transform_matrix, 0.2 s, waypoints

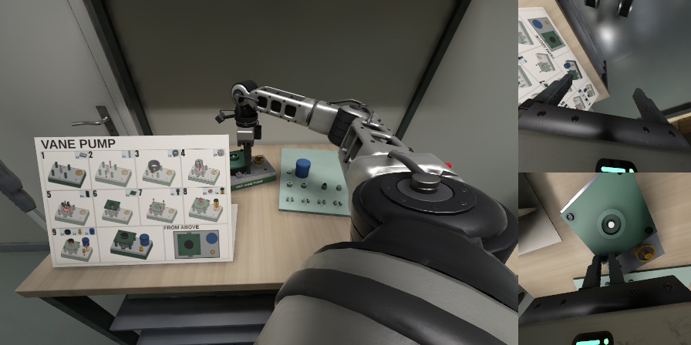R 452 -468 109, 0 0 -100, 58 -81 0, 15. L 402 39 288, 0 0 -100, 0 100 0, 110. Base. Head -52 36. Camera 94 -69 438, 50 -64 -59, -79 -62 0
right matrix: 0.812 0.583 -0.004 0.452 0.583 -0.812 -0.001 -0.468 -0.004 -0.001 -1.000 0.109; gripper: 0.015
left matrix: -1.000 0.000 0.000 0.402 0.000 1.000 0.000 0.039 0.000 0.000 -1.000 0.288; gripper: 0.110
base: 0.000 0.000 0.000
head: -0.908 0.629

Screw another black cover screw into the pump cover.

right matrix: 0.412 0.911 0.003 0.452 0.911 -0.412 0.004 -0.468 0.005 0.001 -1.000 0.109
head: -0.907 0.629
